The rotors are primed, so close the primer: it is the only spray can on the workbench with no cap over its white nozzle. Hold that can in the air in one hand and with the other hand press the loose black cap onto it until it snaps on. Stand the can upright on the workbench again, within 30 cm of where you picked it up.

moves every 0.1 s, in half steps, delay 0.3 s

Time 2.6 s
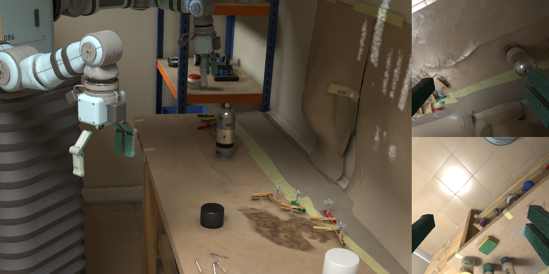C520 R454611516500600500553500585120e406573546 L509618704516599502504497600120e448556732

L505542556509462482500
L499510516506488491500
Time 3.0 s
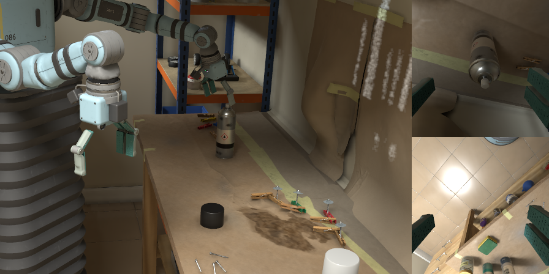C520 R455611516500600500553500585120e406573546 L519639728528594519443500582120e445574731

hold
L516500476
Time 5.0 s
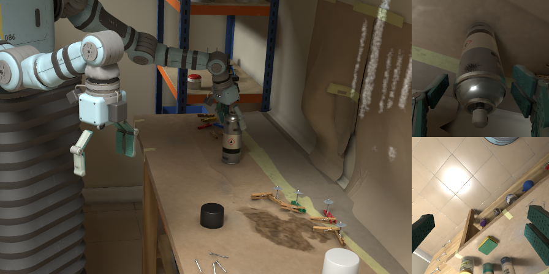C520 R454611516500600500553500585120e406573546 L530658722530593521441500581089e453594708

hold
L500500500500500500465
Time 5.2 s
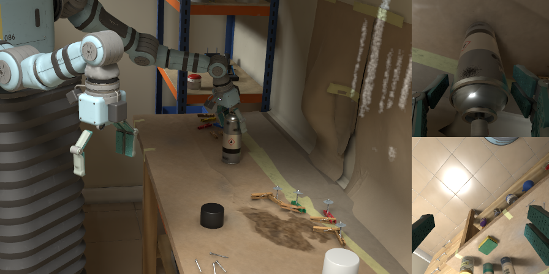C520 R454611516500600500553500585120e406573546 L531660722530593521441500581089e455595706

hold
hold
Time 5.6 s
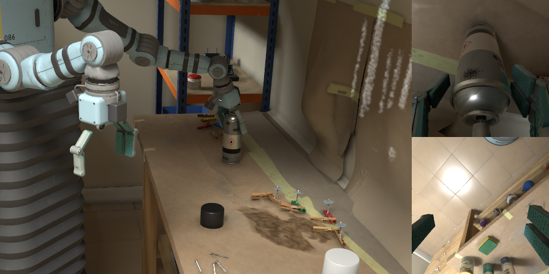C520 R454611516500600500553500585120e406573546 L531660722530593522441500581081e455595705

hold
hold
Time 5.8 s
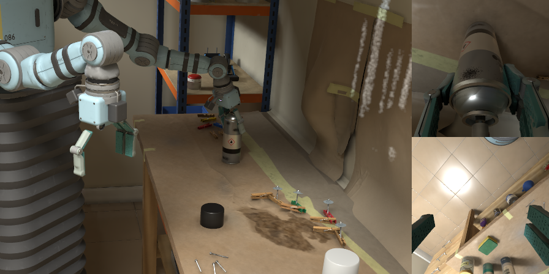C520 R454611516500600500553500585120e406573546 L531661722530593522441500581065e455595705

hold
R505506505501494496500 L497474496
R514512509502488491500 L498448490
R521518514504484489500 L497424474500504500500
R524522518506480487500 L493416454500506500500
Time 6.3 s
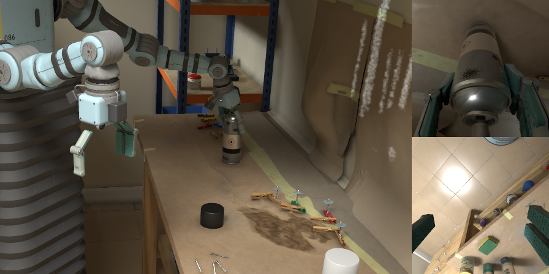C520 R454611516500600500553500585120e406573546 L531661722530593522441500581065e455595705

R527524521505478483500 L488422429498510500500
R529524521506478480500 L486438409498514500500
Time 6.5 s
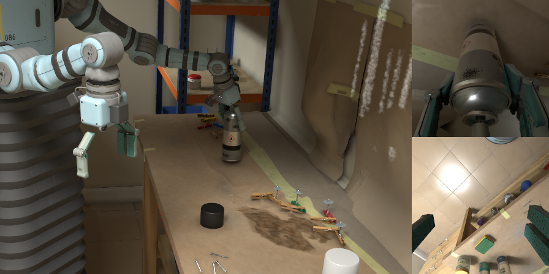C520 R456613517503600501550498587120e406574547 L531656721530593522441500581065e454594708

R529524523506476478500 L486456397498518500500
R529522523506476478500 L484470391496520501500
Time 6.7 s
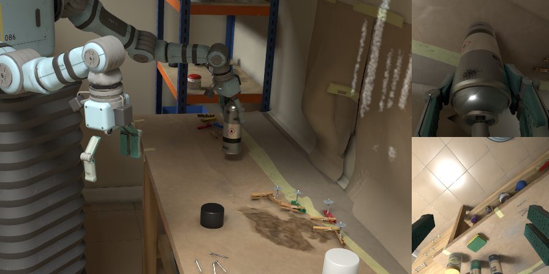C520 R459615519507600503544494590120e406575547 L530647717530593522443499582065e453593711

R530520527504478479500 L484474387496520501500
R530520529504478479500 L484474387496520501500
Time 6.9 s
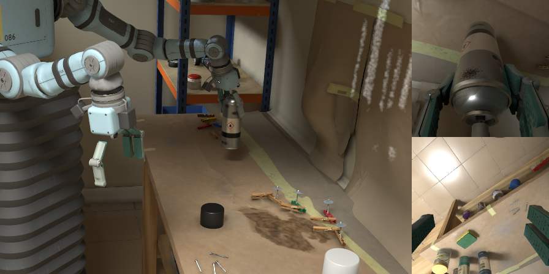C520 R462617521513599506535490593120e405578548 L529641708531593520447499585065e453593711

R530516529504478477500 L484474389496520501500
R528516529506478476500 L483474385496520501500
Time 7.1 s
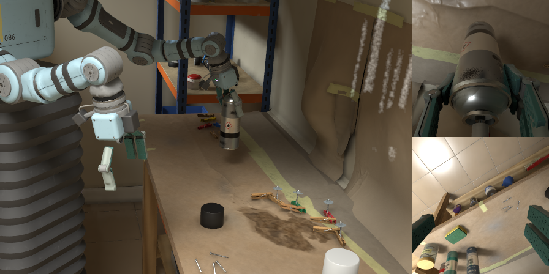C520 R464619523518598508528487595120e404581549 L528638700532593519451499587065e453596707

R526514529506480476500 L484474387496520501500
R525512532503480475500 L484474387496520501500
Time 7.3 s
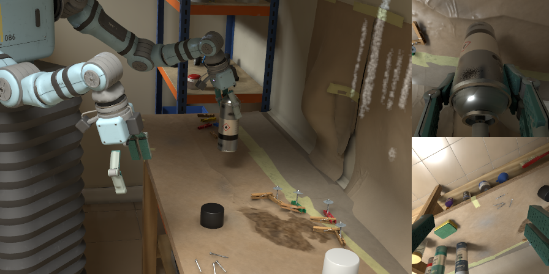C520 R467621526524596511520484597120e404583550 L526636689533593516457500590065e454599701

R525510532503482475500 L484474387496520501500
R525508532503482475500 L482474387496520501500
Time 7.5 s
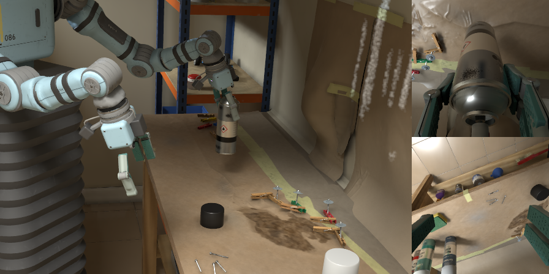C520 R472624530532593516508481598120e403586551 L524633674534593512466500594065e455602693

R525506532503482475500 L482474389496520501500
R523504534503482473500 L482474387496522501500
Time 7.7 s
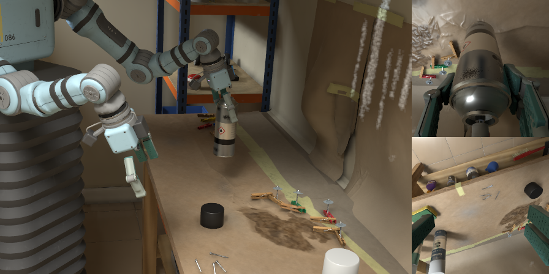C520 R474625532537591519501479598120e402589552 L522631666534593510471501596065e456604684

R521500533503484473500 L482474389496520501500
R518500531503486473500 L482474391496520501500
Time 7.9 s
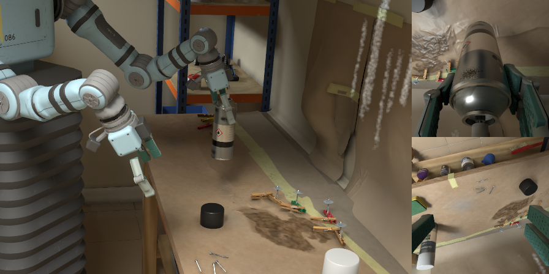C520 R476626536543587522493479597120e401591553 L521628654534594507477501597065e456605674

R518498531502486471500 L482474391494520501500
R519496533502486471500 L482474391494520501500
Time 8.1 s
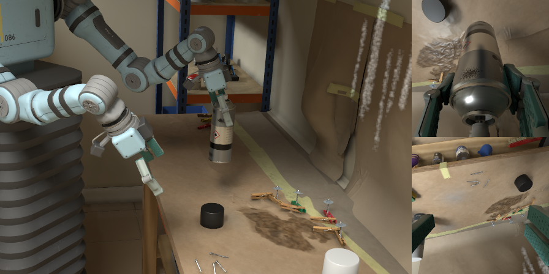C520 R479626539549583526484479597120e400594554 L519626642534594504485502599065e455604663

R516494531502488471500 L480474392496520501500
R514492532502490471500 L480474390496520501500
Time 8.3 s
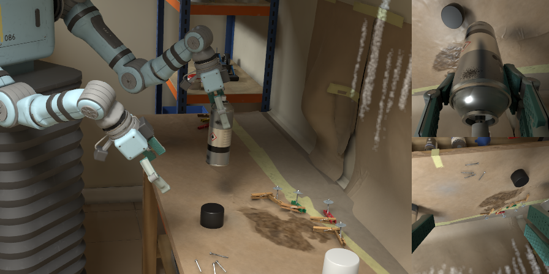C520 R482627543557576530475481595120e399597556 L517623628534594500494502600065e454602654

R512490530502490469500 L482474389496520501500
R512488528500492469500 L482472391496520501500
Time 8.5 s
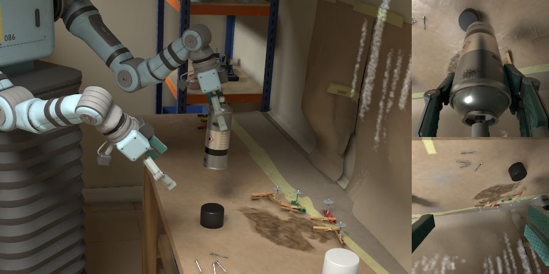C520 R484626547563570534469483593120e397599557 L515621616533594496501504600065e453599645

R509486527500494469500 L482472391496520501500
R507484523502494469500 L483474393494518499500
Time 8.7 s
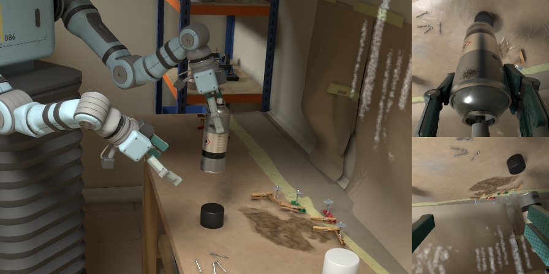C520 R486626550568563537464486592120e396602559 L513618605532594494508504600065e452595637

R504484522501496473500 L484476401494518499500
R503486516501498475500 L485478415494516501500
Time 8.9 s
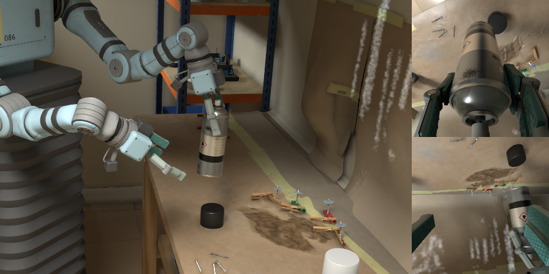C520 R487625552572557539460489591120e394604560 L512616596531595492513504599065e451589631

R500488512500500482500 L489482437496512501500
R500492510501500485500 L493486456496508501500
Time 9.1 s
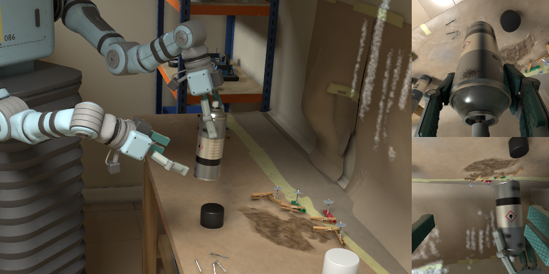C520 R488623555577549540457494590120e392607562 L510614585530595490520504598065e450582625

R500494508 L498490478
hold
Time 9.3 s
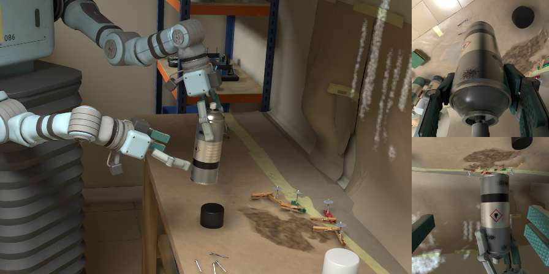C520 R489622557581542541456498590120e390609564 L508612575530595487526505596065e450574621

hold
hold
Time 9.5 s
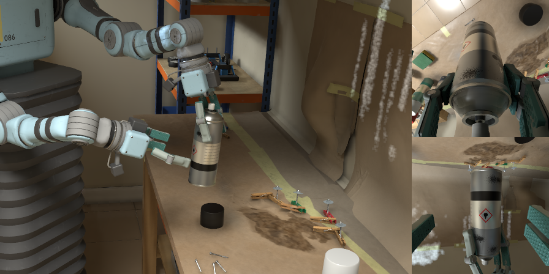C520 R489621558584537541456500590120e389610565 L507611569529595485530506595065e450568620

hold
hold
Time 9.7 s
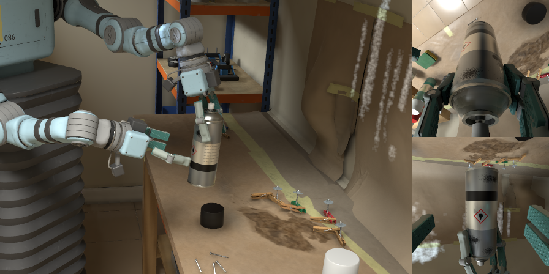C520 R489620558584535541456501590120e389610565 L507610567528595484531507595065e450567619

hold
R498498500
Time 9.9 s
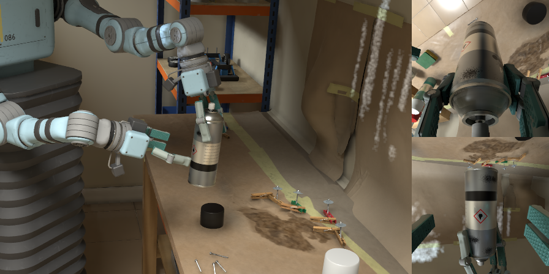C520 R489620559584535541456501590120e389610565 L507610567528594484531507595065e451567620

hold
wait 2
R518508511500500498489
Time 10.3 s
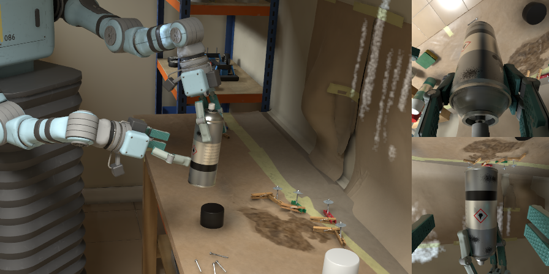C520 R489620559584535541456501590120e389610565 L507610567528594484531507595065e451567620

R541516520500500498477
R557522529
R561524531498500502480
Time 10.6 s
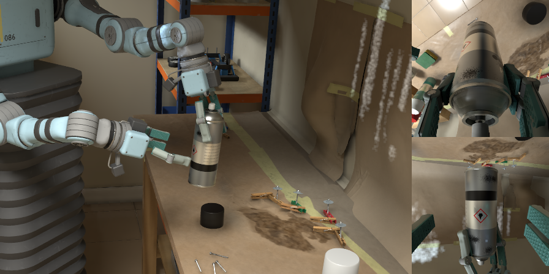C520 R489620559584535541456501590120e389610565 L507610567528594484531507595065e451567620

R555522528
R544516524
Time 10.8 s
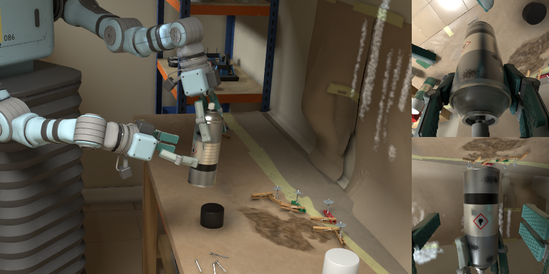C520 R494622561585534541456501590101e392608566 L507610567529594484531507595065e451567620

R532512516500502500500
R521508512
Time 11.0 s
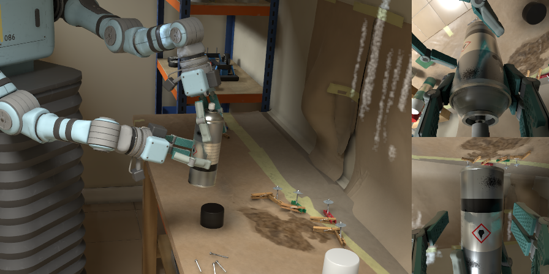C520 R501625564584534542455501589089e397604566 L507610567528594484531507595065e451567620

R509504506
hold
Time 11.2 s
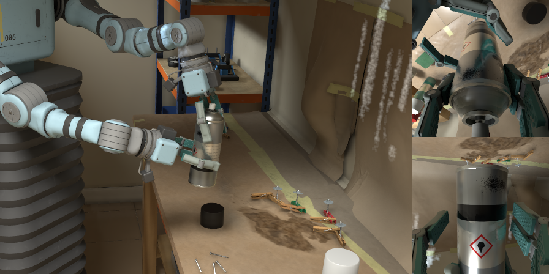C520 R505627567584534542455501589089e401599566 L508610567528594484531507595065e451567620

hold
R500500500498500500460
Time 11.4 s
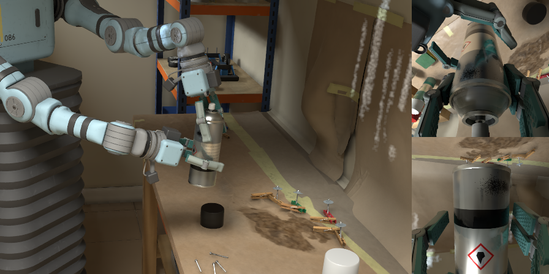C520 R507628568584534542456501590089e403596565 L507610567528594484531507595065e451567620

R500500500500500500460
R498498500500500500460
R498498500500500500460
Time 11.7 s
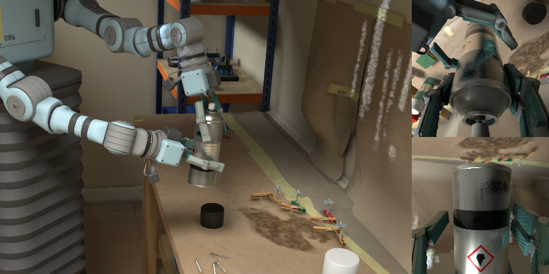C520 R507628568584534541456501590089e404595565 L507610567528595484531507595065e451567620

R498498500500500500460
R500498500500500500490
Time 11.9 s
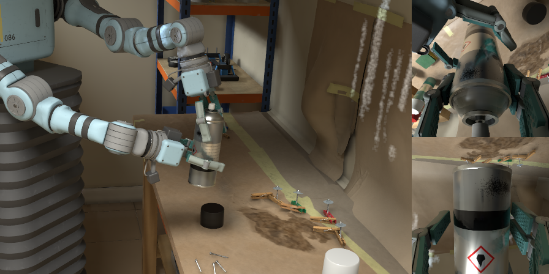C520 R507628568584535541456501590079e404595565 L507610567528594484531507595065e451567620

R500498500500500500490
R500498500500500500490
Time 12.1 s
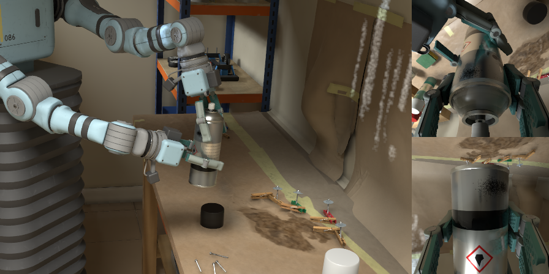C520 R507628568584535541456501590064e404595565 L507610567528594483531508595065e451567620

hold
hold
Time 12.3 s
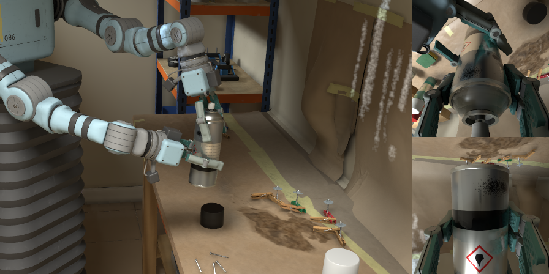C520 R507628568584535541455501590064e404595565 L507610567528594483531507595065e451567620

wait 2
L498500500500500500523
hold
R498498500
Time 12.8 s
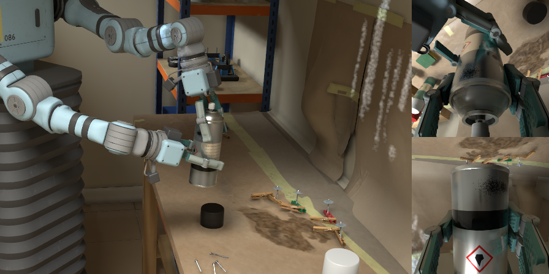C520 R507628568584534542455501590064e404595565 L508610567529594483531507595065e451567620

R498498500
hold
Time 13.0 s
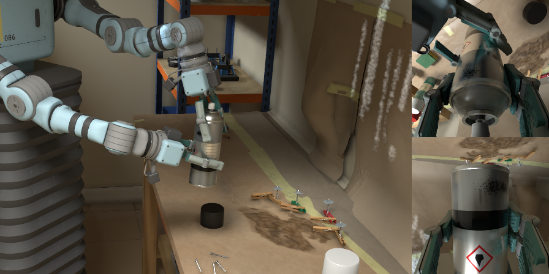C520 R507628568584535542455501590064e404595565 L507610567529594483531507595067e451567620

hold
L491484506500500500506
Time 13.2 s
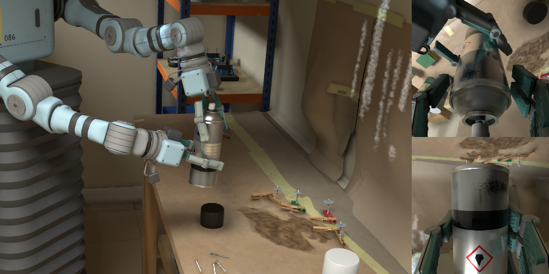C520 R507628568584535542455501590064e404595565 L507610567529594483531507595088e451567620

L478460511
L467442521500500500516
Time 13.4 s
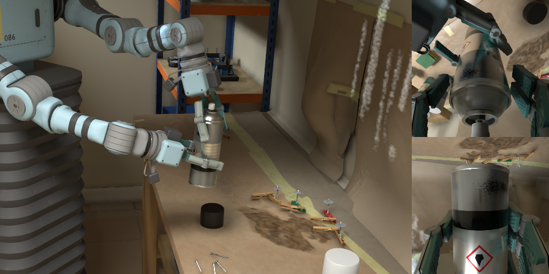C520 R507628568584535542455501590064e404595565 L507610567528594483531507595088e451567620

L460434534502502500500
L466460554502502498500
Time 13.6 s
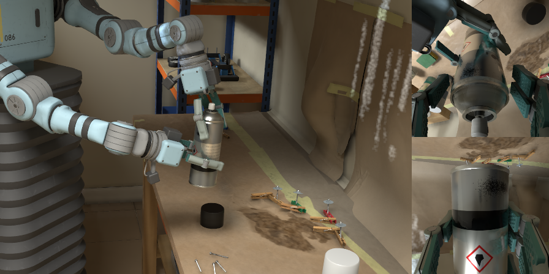C520 R507628568584535542455501590064e404595565 L506608567529594483531508595090e450568620

L481514569502504498500
L499558578504506497500
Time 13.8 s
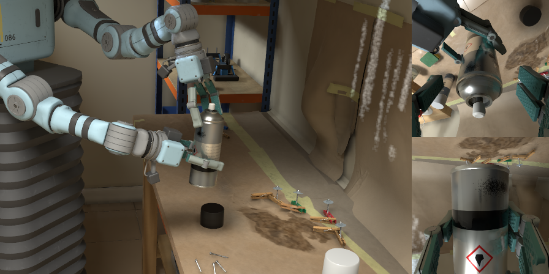C520 R507628568584535542455501589064e404595565 L503601570529594483531508595104e449571619

L512576579504508497500
L515580576504506497500
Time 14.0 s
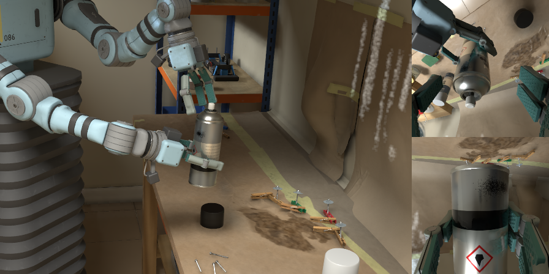C520 R507628568584534542455501589064e404595565 L500597574530594482532508594104e447576619

L513582575504506497500
L511580573503506495500
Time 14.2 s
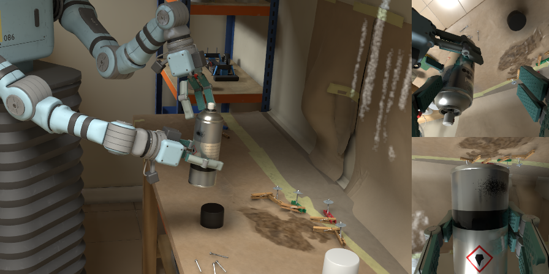C520 R507628568584534542455501589064e404595565 L500605584531593481535507593104e445586623

L510580571503508495500
L512580571503508495500
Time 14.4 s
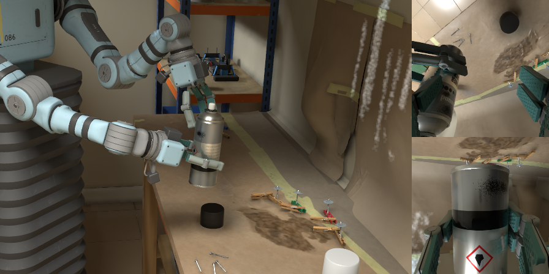C520 R507628568584535542455501589064e404595565 L502613591532593481537506593104e444594629

L512580569501506496500
L511586565501506496500
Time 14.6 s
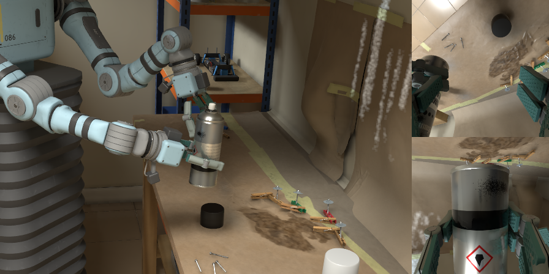C520 R507628568584535542455501590064e404595565 L503622599533592480540505592104e443601635

L510588559501508494500
L505590538503508493500
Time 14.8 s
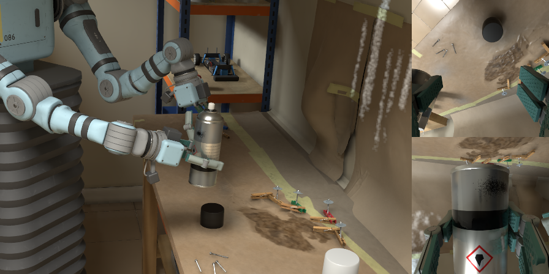C520 R507628568584535542455501590064e404595565 L505630606534592480543504590104e442607643

L502594508503510493500
L497592484501508494500
